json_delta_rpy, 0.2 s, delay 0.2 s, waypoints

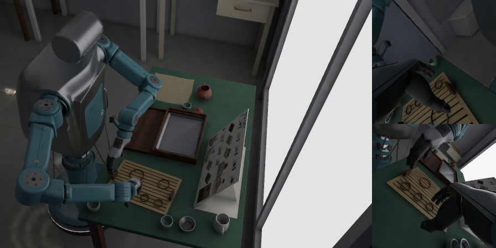R 414 -319 94, 0 0 -100, 15 99 0, 60, tips 16 10 125, 21 84 126, 4 84 125. L 297 -173 101, 0 0 -100, 15 99 0, 88, tips 15 5 124, 21 -98 125, 4 -98 125. Base. Camera 685 -1024 1280, -8 70 -71, 98 19 8

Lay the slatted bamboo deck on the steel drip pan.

{"right": {"position": {"x": 0.0, "y": 1.2, "z": 0.0}, "rotation": {"roll": -0.6, "pitch": -0.5, "yaw": 0.1}, "thumb": {"thumb_x": -0.1, "thumb_y": -0.1, "thumb_z": 0.0}, "index": {"index_x": 0.0, "index_y": 0.2, "index_z": 0.0}, "middle": {"middle_x": 0.0, "middle_y": 0.1, "middle_z": 0.0}}, "left": {"position": {"x": 0.3, "y": 1.2, "z": 0.1}, "rotation": {"roll": 0.1, "pitch": 0.0, "yaw": 0.4}, "thumb": {"thumb_x": 0.7, "thumb_y": -0.4, "thumb_z": 0.1}, "index": {"index_x": -0.1, "index_y": -0.3, "index_z": 1.0}, "middle": {"middle_x": -0.2, "middle_y": 0.7, "middle_z": 0.0}}, "base": {"forward": -3.7, "left": -11.1, "turn_left": 0.1}}
